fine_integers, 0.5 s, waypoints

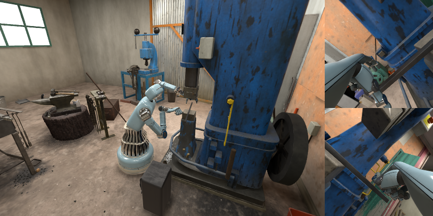R 567 -41 756, 57 -35 -74, 71 -25 66, 0, tips 42 106 95, 17 68 66, 5 63 68, -10 58 62, -22 57 57. L 697 328 772, 19 8 -98, -96 20 -17, 108, tips 16 -22 127, 25 -156 128, 7 -155 128, -9 -63 72, -21 -61 63. Camera 502 -1490 1481, -9 91 -40, 99 10 0
56654,-4106,75594,20400,13574,3954,0,4249,10580,9459,1739,6760,6629,529,6329,6806,-962,5800,6226,-2158,5726,5699,69657,32753,77204,-18697,22641,-864,10800,1572,-2247,12668,2529,-15557,12767,692,-15504,12751,-908,-6342,7219,-2092,-6116,6326

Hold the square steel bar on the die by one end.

55026,-2990,71531,20361,14152,4374,0,4222,10483,9749,1642,6846,6453,592,6272,6869,-985,5813,6214,-2173,5737,5720,69813,32778,76115,-18881,22826,-1032,9756,1580,-3316,12855,2519,-14743,12779,687,-14636,12744,-917,-6356,7212,-2043,-6112,6298
